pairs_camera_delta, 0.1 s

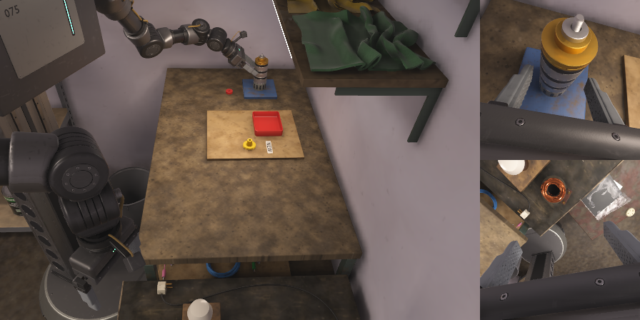R -234 218 700, -4 73 68, -42 61 -68, 110. L 61 -404 1638, 75 45 48, 6 68 -73, 70. Base. Camera 929, 4 -73 -68

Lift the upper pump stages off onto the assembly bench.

R: position x=+0 y=+0 z=+0 | L: position x=+17 y=+10 z=+11 rotation rx=+0.0 ry=+0.0 rz=+0.0 | base forward=+0 left=+0 turn_left=+0.0
